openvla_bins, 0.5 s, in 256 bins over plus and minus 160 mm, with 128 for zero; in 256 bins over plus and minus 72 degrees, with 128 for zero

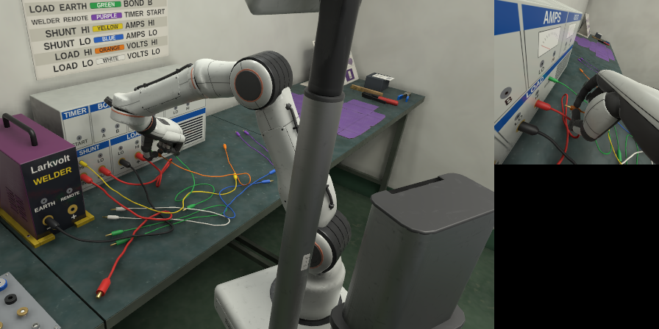R -287 -26 1287, -22 71 67, 67 -39 63, 0, tips 25 52 155, 28 77 157, 9 65 86, -15 62 78, -32 60 70. Base. Camera 717, 8 -87 -49

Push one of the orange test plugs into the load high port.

128 127 128 128 128 128 0 128 128 128 128 128 128 128 127 129 128 128 129 128 128 128 128 128 128
